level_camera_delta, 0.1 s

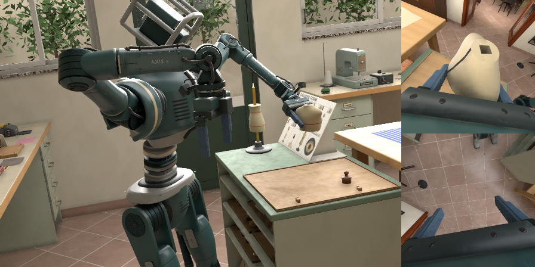R 6 297 1094, 0 100 0, 47 0 88, 110. L 385 445 1822, 35 56 -75, -90 0 -43, 79. Base. Camera 714, -3 24 97, 99 11 0

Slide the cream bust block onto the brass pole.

R500500500 L535457535500475499490 B500500500
